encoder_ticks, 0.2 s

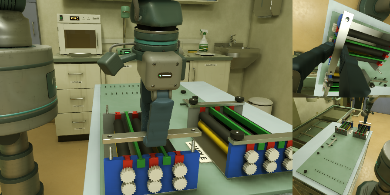R joints 59 60 69 6 58 -59, 396 -555 127, 1 14 -99, 5 99 14, 19. Torso joints 283. Base. Camera 296 -905 296, 24 93 -28, 97 -25 1
2714,2731,2828,2116,2708,1378,19,283,0,0,2048

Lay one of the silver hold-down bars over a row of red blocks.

2716,2738,2816,2115,2713,1382,0,283,0,0,2048
